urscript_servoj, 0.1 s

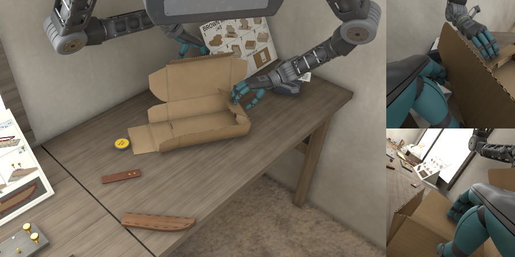R joints -12 46 -41 77 -51 61 45, 192 -199 99, -3 54 -84, -4 84 55, 49, tips 15 15 124, 21 79 125, 4 79 125, -12 79 121. L joints 23 29 -67 103 51 -54 -28, 325 -34 217, -4 -1 -100, -8 100 0, 93, tips 15 7 124, 21 -101 125, 4 -101 125, -12 -102 122. Torso joints 652. Base. Camera -913 240 966, 74 -17 -65, -21 -98 1
servoj([-0.2014, 0.7969, -0.7095, 1.3436, -0.8815, 1.0611, 0.7894]) # right
rq_move(124) # right
set_thumb([0.015, 0.015, 0.124]) # right
set_index([0.021, 0.079, 0.125]) # right
set_middle([0.004, 0.079, 0.125]) # right
set_ring([-0.012, 0.079, 0.121]) # right
servoj([0.4067, 0.4976, -1.1626, 1.8009, 0.8903, -0.9394, -0.4853]) # left
rq_move(7) # left
set_thumb([0.015, 0.007, 0.124]) # left
set_index([0.021, -0.101, 0.125]) # left
set_middle([0.004, -0.101, 0.125]) # left
set_ring([-0.012, -0.102, 0.122]) # left
set_torso([0.652])
set_base([0.000, 0.000, 0.0000])

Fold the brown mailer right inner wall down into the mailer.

servoj([-0.2015, 0.7962, -0.7104, 1.3442, -0.8835, 1.0576, 0.7899]) # right
servoj([0.3698, 0.5171, -1.1765, 1.8655, 0.8321, -0.9445, -0.4345]) # left
rq_move(6) # left
set_index([0.021, -0.102, 0.125]) # left
